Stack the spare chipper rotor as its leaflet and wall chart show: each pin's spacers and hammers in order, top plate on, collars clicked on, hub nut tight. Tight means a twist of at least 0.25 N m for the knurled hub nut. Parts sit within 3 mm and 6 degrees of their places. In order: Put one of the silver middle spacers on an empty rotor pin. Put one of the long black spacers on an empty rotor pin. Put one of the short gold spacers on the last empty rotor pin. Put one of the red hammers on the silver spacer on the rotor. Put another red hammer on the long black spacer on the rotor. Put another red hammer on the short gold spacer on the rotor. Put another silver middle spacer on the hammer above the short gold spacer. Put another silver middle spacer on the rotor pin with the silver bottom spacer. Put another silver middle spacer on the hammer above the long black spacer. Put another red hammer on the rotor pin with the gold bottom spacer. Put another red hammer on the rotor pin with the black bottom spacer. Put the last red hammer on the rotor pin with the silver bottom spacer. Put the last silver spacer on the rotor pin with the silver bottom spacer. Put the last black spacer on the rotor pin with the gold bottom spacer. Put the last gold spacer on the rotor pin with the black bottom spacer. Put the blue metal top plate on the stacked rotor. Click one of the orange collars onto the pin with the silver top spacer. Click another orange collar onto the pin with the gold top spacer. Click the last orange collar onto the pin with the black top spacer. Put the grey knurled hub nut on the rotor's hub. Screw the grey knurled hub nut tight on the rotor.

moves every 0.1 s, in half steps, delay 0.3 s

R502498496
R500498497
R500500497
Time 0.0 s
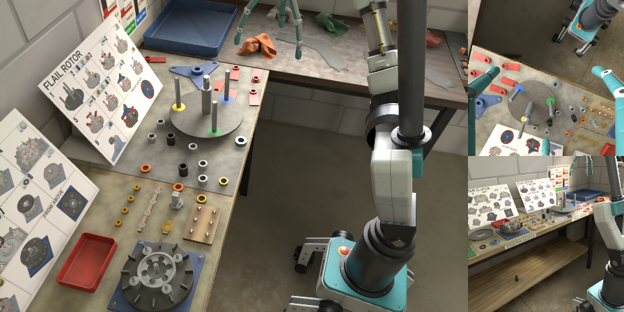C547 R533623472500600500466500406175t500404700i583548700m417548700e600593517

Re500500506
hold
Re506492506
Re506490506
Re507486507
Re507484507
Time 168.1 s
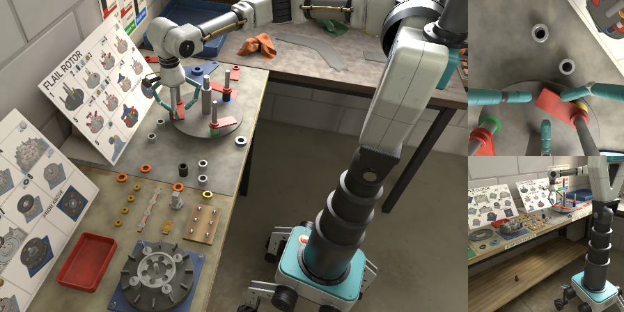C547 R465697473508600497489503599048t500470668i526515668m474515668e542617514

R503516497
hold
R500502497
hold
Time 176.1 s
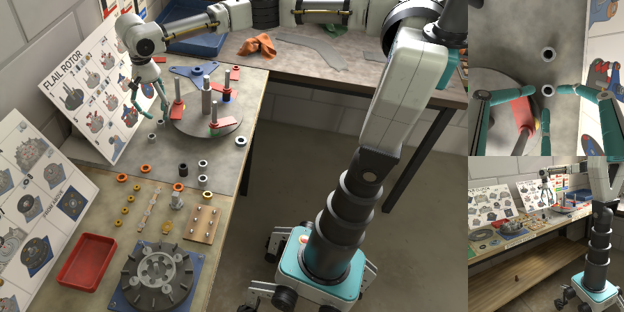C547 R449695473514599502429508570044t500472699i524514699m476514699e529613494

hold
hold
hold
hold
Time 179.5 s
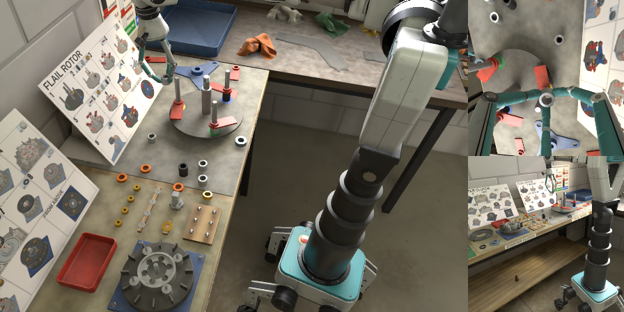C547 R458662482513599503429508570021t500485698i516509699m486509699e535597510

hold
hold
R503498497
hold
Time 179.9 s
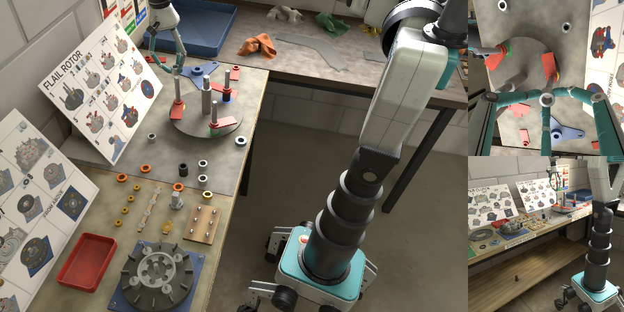C547 R464660488514599502429508570021t500485698i516509699m486509699e541594517

hold
R503504497500500506500
R506512497501500511500
R506520497501500514500
R506524497
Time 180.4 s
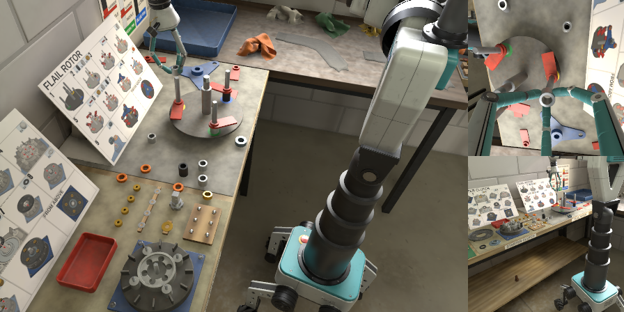C547 R464661488514599502429509570021t500485698i516509699m486509699e541594517

R504528496500500506500
R501534496
R500552497
R501572499t500512497i477489491m521492492
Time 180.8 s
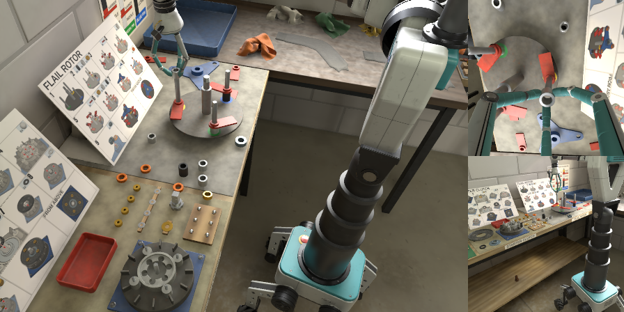C547 R464664488508600503428504570021t500485698i516509699m486509699e544596520

R503588497e503542497
R501590496e504540496
R503572497
R503550497
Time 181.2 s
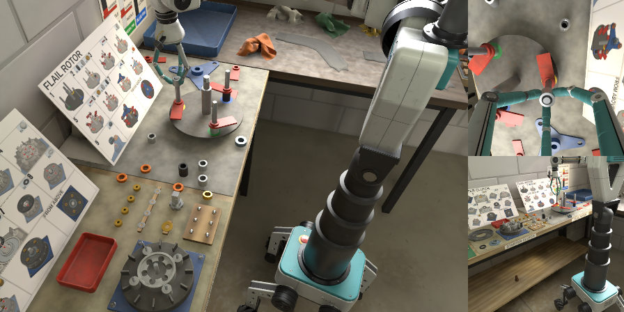C547 R464672488507600503428503570021t500485698i516509699m486509699e544601520

R501526499
hold
hold
hold
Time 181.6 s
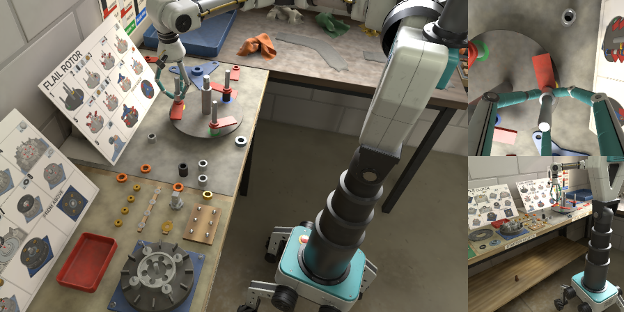C547 R464686488507600503428503570021t500485698i516510699m486509699e545607520

Rt500506498i488494496m511496497
R500496497t500499500i500500501m500500501
Ri501500500m499500500
R500494497t500499500i501501500m499501500
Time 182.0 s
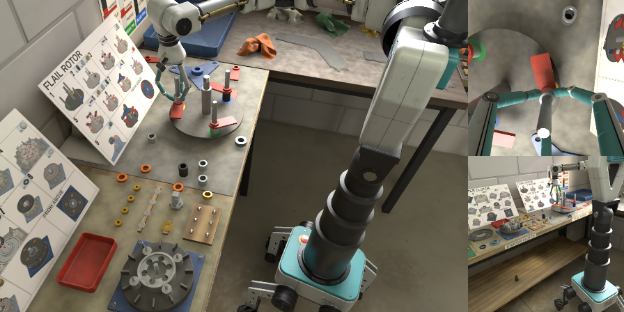C547 R464687488507600503428503570021t500485698i516510699m486509699e545607520

R503478497t500498500i501501499m499501499
R503452497t500497500i502501500m498502500
R501414499t500491500i507504500m493504500
R501386496t500491501i505503500
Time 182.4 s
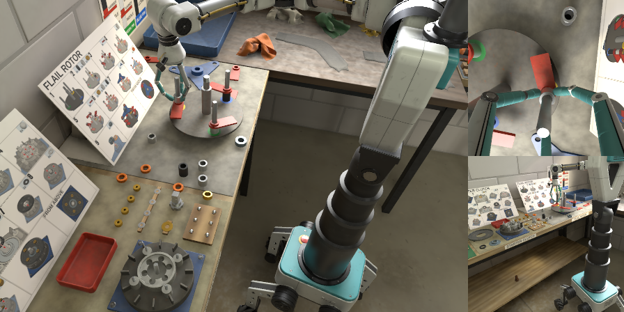C547 R464687488507600503428503570025t500483699i518511700m484510699e545607519

R497366489i504502500m495502501e493434499
R490368478500500500500i501500500e488432489
R474412449499500501500t500499500
R458470418499500504500m499500500
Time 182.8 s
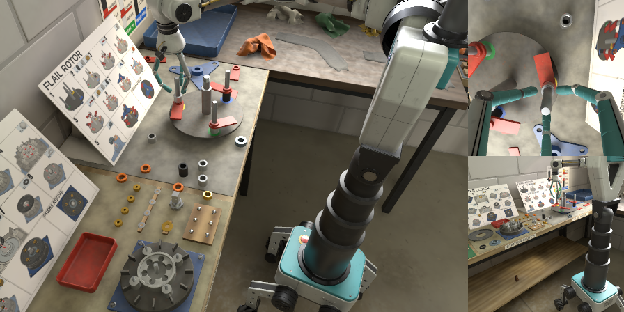C547 R464676488507600503428503570040t500474699i524514700m478514699e545602521

R449534402499500504500
R447572400499500504500
R452596407497500506500
R455604413497500506500e462550432
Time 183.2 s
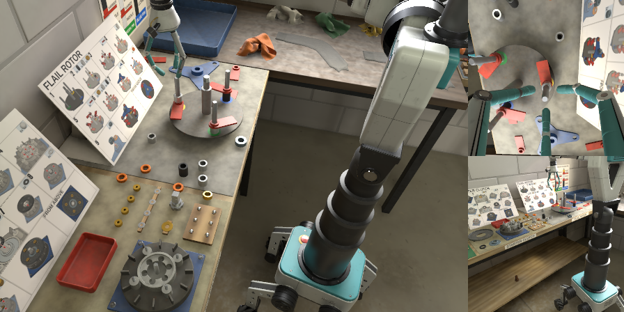C547 R460659481505600502428502570043t500472699i524514700m476514700e540594516

R460608420499500507500
R464606429499500507500
R476592449
R487572469
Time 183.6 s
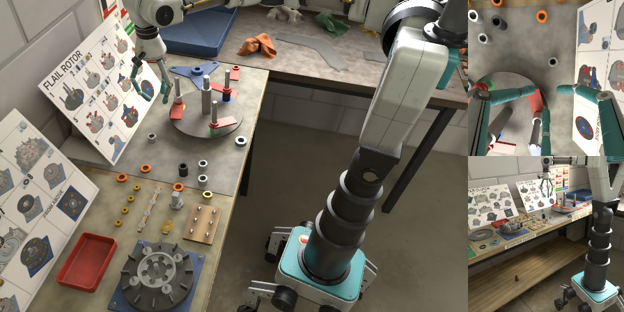C547 R451674465503600501428502570044t500472699i524514700m475514700e532602504

R495542487
R498520493
hold
hold
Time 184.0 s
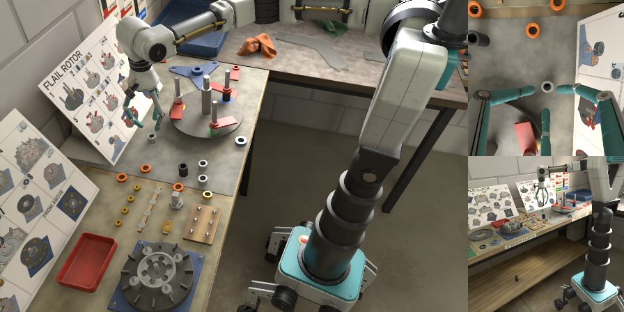C547 R446691456501600500428501570044t500472699i524514700m475514700e529610495

hold
R503518500
R503538500
R504552498
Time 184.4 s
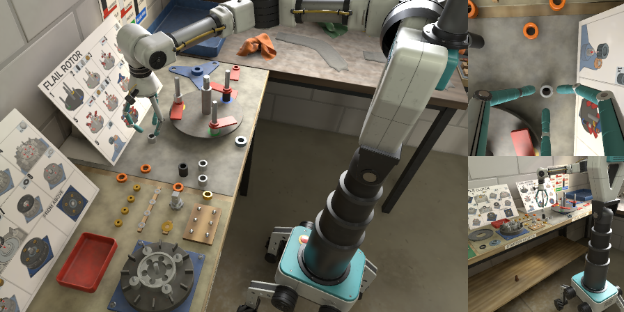C547 R445693455500600500428500570044t500472699i524514700m475514700e528611494

R501550496
R501534496
hold
hold
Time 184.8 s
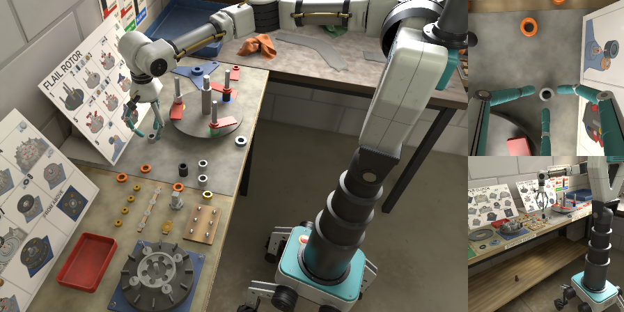C547 R445700455500600500428500570044t500472699i524514700m475514700e529614493

hold
hold
Rt500505500i496497500m505497500
hold
Rt500505500i496498500m505497500
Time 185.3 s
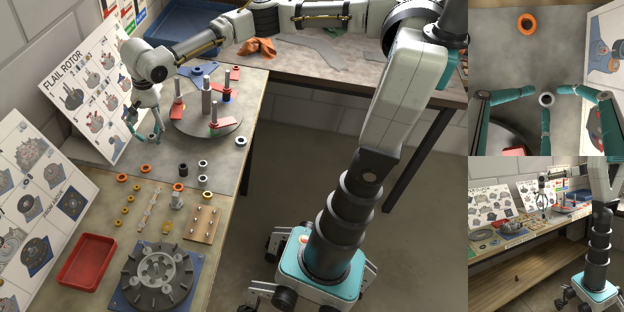C547 R445703455500600500428500570044t500472699i524514700m475514700e529617492

Rt500505500i495498500m505497500
Rt500505500m505497500
Rt500505500i496497500m505497500
Rt500505500i496497500m505497500
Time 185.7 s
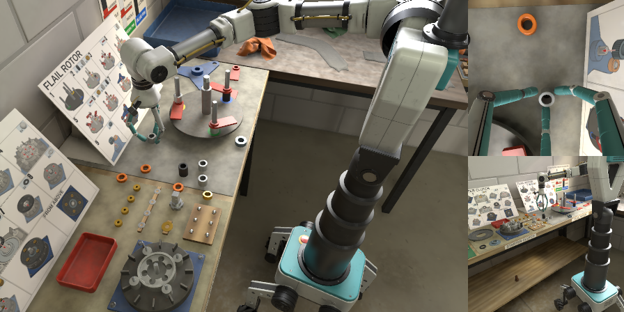C547 R445703455500600500428500570032t500478699i520511700m481511700e529617492

Rt500502499i496498499m504498498
Rt500508497i488494496m512493495
Rt500514494i481489492m520489491
Rt500516494i479488491m522488491
Rt500515495m522487491
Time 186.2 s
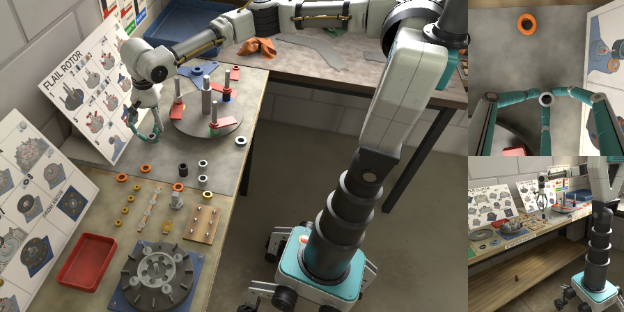C547 R445703455500600500428500570024t500482700i517510700m485509700e529617492

R501494499
R501488499i479490492
R507472498e502484510
R517452499e505474524
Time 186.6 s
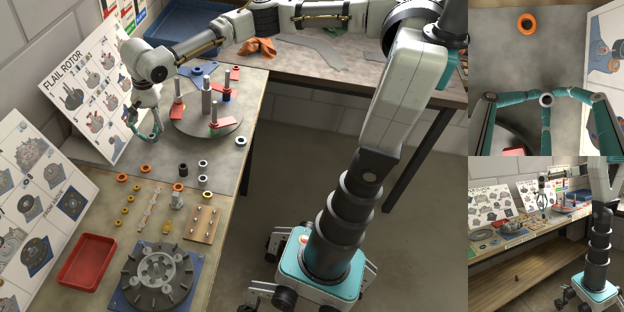C547 R445703455500600500428500570021t500484698i516509699m486509699e529617492

R538428502e516464550
R568408505e532458578
R597396507
R614392509
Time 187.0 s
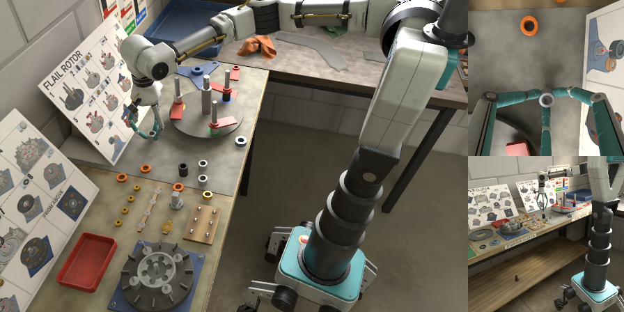C547 R446700455500600500428500570021t500484698i516509699m485509700e529615494

R622394509
R625396508
R625398508e560454577
R626402510t500513496i478490492m521486491e561450572
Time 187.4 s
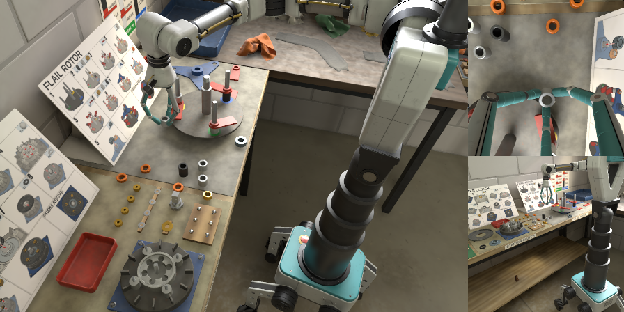C547 R460684457499600500428499570021t500484698i516509699m485509700e536607509

R616420509
R601452505
R571478502
R538492500
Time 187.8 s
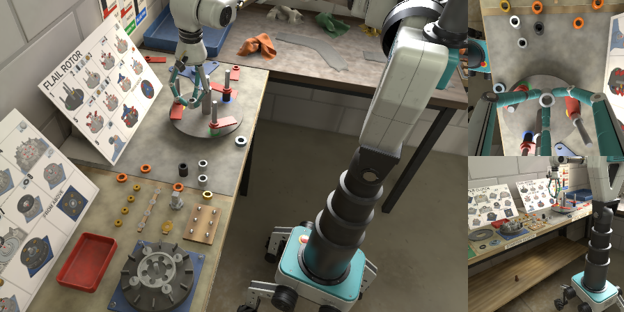C547 R481666459499600500428499570021t500484698i515509699m485509700e547600523

Ri479491492m523488491
hold
R501498496499500499500
hold
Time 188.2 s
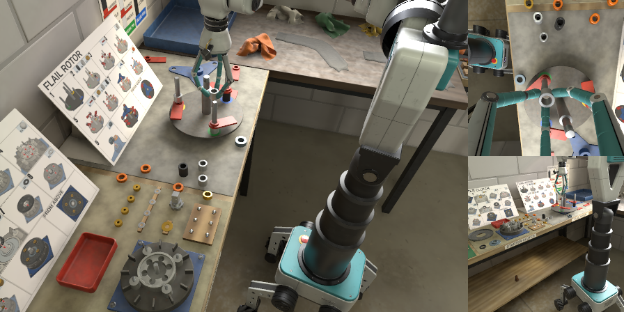C547 R495660460499600500428499570021t500484698i515509699m485508700e553597530

hold
R501510496504500501500
R501522493507500504500
R501532493507500504500
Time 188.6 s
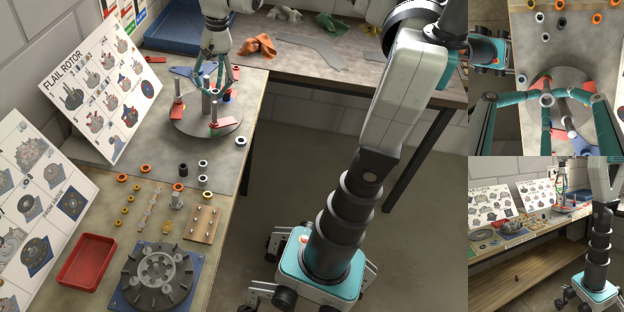C547 R495660460500600499428500570021t500484698i515509699m485508700e554597530

R503534494
R503544497
R503558497
R503576497
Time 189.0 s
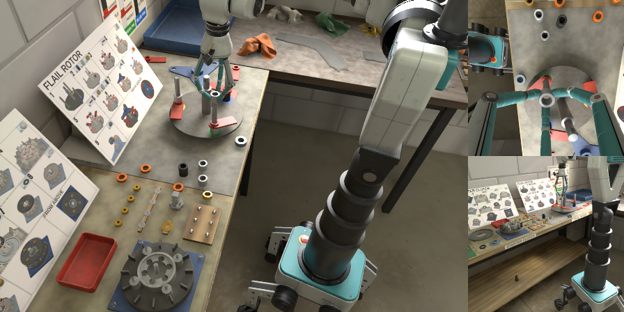C547 R495664459499600502428498570021t500484698i515509699m485508700e553598529

R500586497
R500574497
R501554499
R503528497
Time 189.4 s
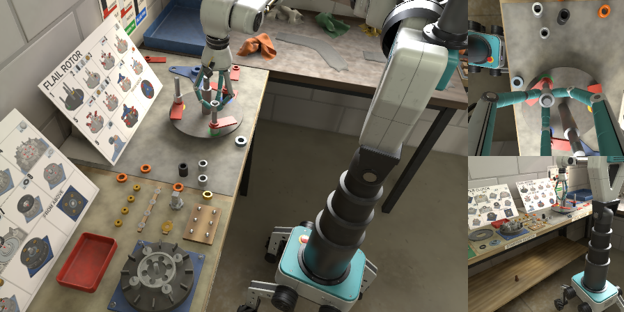C547 R495673459499600503428497570021t500484698i515509699m485508700e553604529

hold
hold
Rm524489490
hold
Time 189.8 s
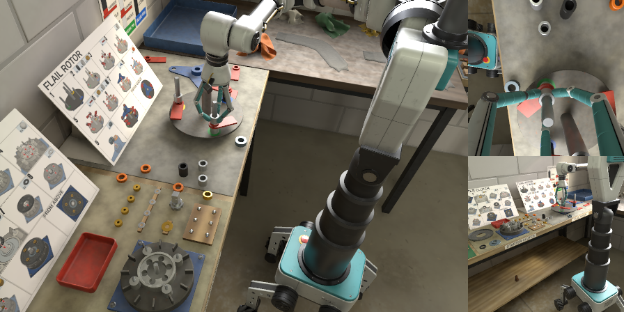C547 R495684459498600503428497570021t500484698i515509699m485508700e554610528

hold
R500498497t500506498i489495496m512494496
Rt500499500i499500500m500499500
Ri501500500m499500500
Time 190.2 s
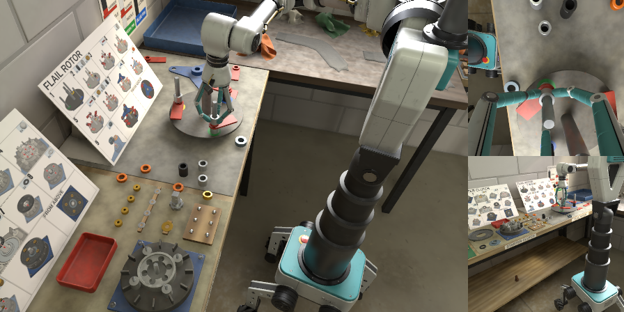C547 R495684459498600503428497570021t500484698i515509699m485509700e554610528

R501494499t500499500i501501500m499501500
R501472499t500498500i502501500m499501500e500480503
R501444499t500497500i502501500m498501500e499464504
R500404497t500491501i507504500m493504500
R498374490500496500500
R493366469500482500500
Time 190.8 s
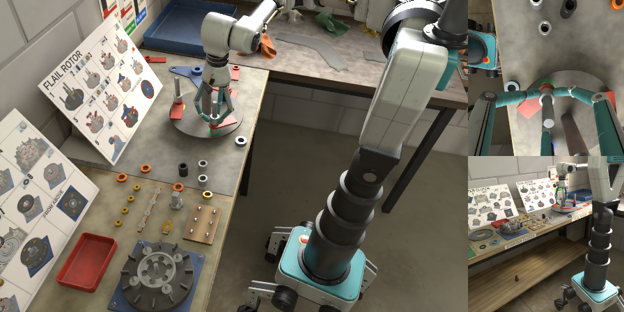C547 R495683459498600503428497570026t500482698i517511700m483510700e554610528

R489384441500464497500t500498500
R482456416500448497500
R478532399498438496500
R477592395498434496500m500500499e445548436
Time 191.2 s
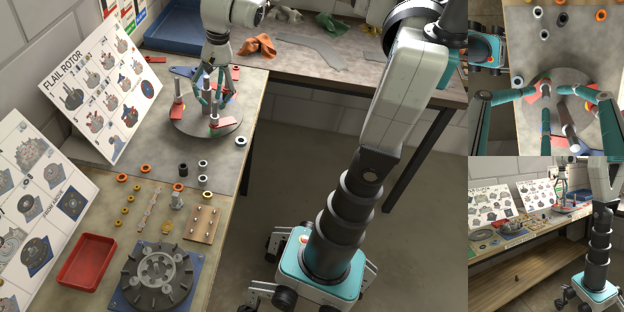C547 R495665458498600503426497567042t500473699i524514700m476514700e552599528

R477616401497436497500
R480626412499442499500
R485628424497450500500
R489612447499466501500
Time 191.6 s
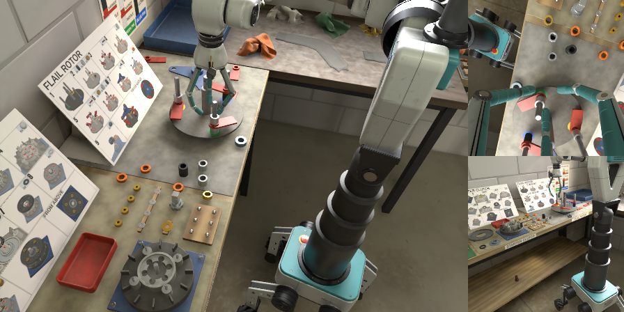C547 R491665443499600501408499539043t500472699i524515700m476514700e542599518

R494588468499482501500
R499552486
hold
hold
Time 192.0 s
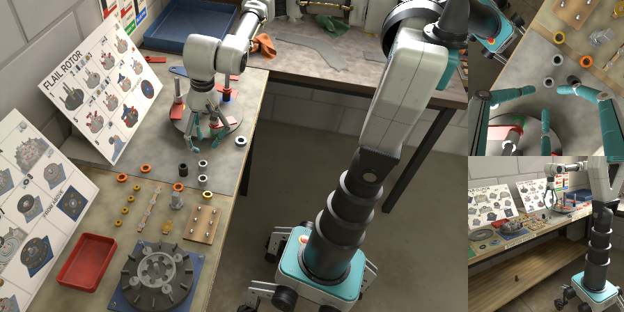C547 R488686430501600501400501510044t500472699i524515700m476514699e536611507

hold
hold
R501520499
R501540499
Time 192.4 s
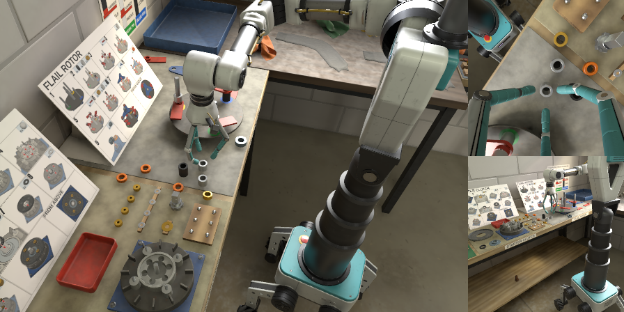C547 R488693428500600500400500507044t500472699i524515700m476514699e536615506

R501554499e506524497
R500550497
R501536496
hold
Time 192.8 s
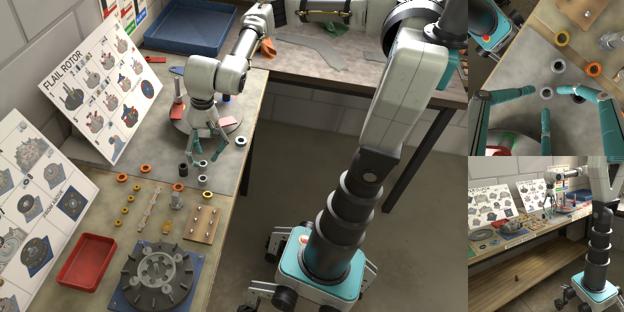C547 R488697428500600500400500507044t500472699i524515700m476514699e536617506

hold
R501498499
R501498499
hold
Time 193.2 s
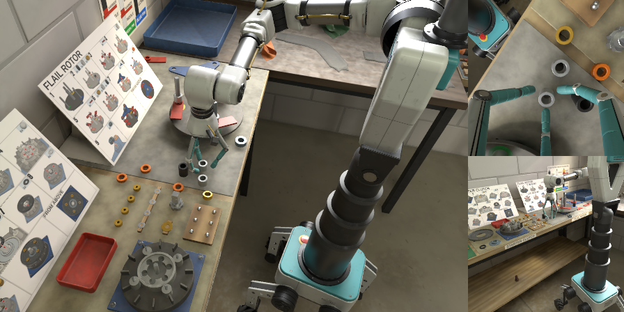C547 R488703428500600500400500507044t500472699i524515700m476514699e537620505

hold
Rt500502500i498498500m502499500
Rt500505500i496497500m504498500
Ri496497500
Rt500504500i496498500m504498500
Rt500504500i496498500m504498500
Rt500504500i496498500m504498500
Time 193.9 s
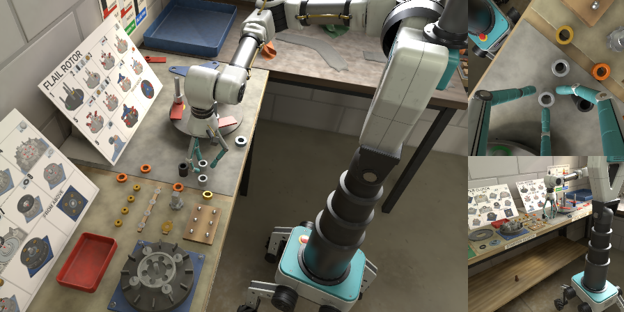C547 R488703428500600500400500507039t500475699i522513700m478513699e537620505

Rt500504500i496497500m504498500
Rt500504500i496497500m504498500
Rt500504500i499500500m499500500
Rt500503499i494497498m505497499
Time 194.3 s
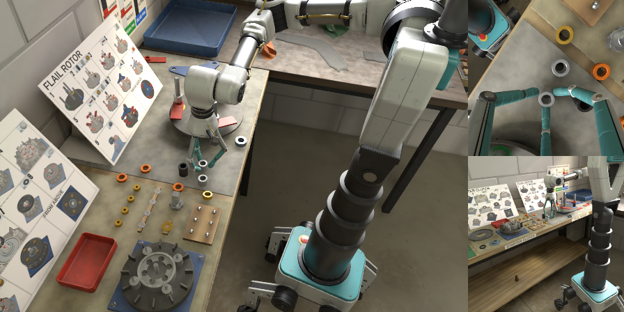C547 R488703428500600500400500507027t500480699i517510700m483510699e537620505

Rt500509496i486492494m513493495
Rt500515494i479487491m521488491
Ri478487491m521489492
hold
hold
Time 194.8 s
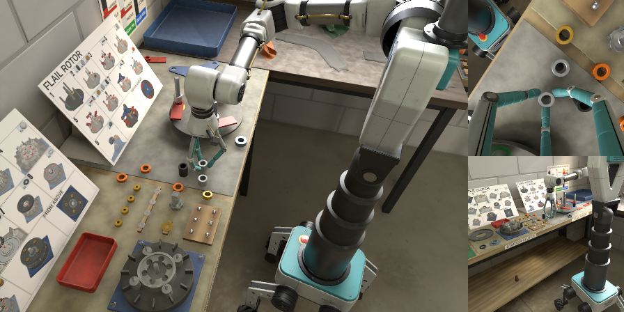C547 R488703428500600500400500507022t500484698i515509699m485508699e537620505

R501490499m520490492
R501482499
R501462501
R502442507
R505414524
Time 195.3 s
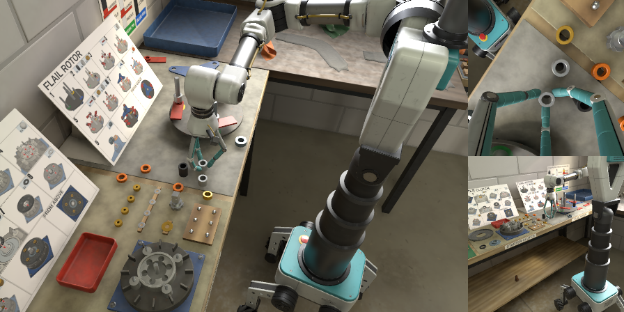C547 R488703428500600500400500507021t500484698i515509699m485508699e537620505

R510392542
R514380562e528430561
R519376574m520491492e537426566
R521378581499500499500e546428569
